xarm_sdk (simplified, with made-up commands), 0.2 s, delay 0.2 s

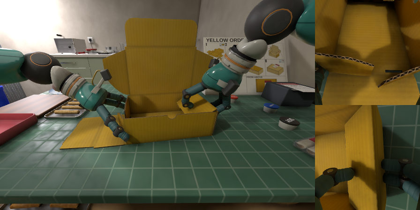R 516 -119 49, 34 30 -89, 13 -95 -27, 38, tips 0 -27 128, 12 26 130, -12 29 130. L 504 83 28, 10 -78 -62, -99 -13 0, 126, tips 0 91 135, 12 -75 145, -12 -72 147. Base. Head 0 26. Camera 194 0 219, 90 0 -43, 0 -100 0
right.set_servo_cartesian([515.8, -119.1, 48.9, -163.0, -21.1, 1.7])
right.set_gripper_position(254)
right.move_thumb(0.0, -27.4, 128.3)
right.move_index(11.5, 26.1, 129.9)
right.move_middle(-11.5, 28.5, 130.0)
left.set_servo_cartesian([503.8, 83.2, 28.4, 179.8, -51.5, -82.5])
left.set_gripper_position(850)
left.move_thumb(0.0, 90.9, 135.5)
left.move_index(11.5, -75.4, 144.9)
left.move_middle(-11.5, -72.1, 147.0)
base.move(0.0, 0.0, 0.0)
head.move(0.0, 25.7)

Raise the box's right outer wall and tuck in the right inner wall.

right.set_servo_cartesian([516.1, -122.2, 32.4, -174.1, -22.2, 5.6])
right.set_gripper_position(207)
right.move_thumb(0.0, -24.5, 128.4)
right.move_index(11.5, 22.5, 128.9)
right.move_middle(-11.5, 22.6, 129.0)
left.set_servo_cartesian([504.5, 80.7, 26.1, 179.5, -51.4, -82.0])
left.move_thumb(0.0, 85.0, 139.4)
left.move_index(11.5, -75.6, 145.6)
left.move_middle(-11.5, -69.2, 148.5)
head.move(0.1, 25.7)
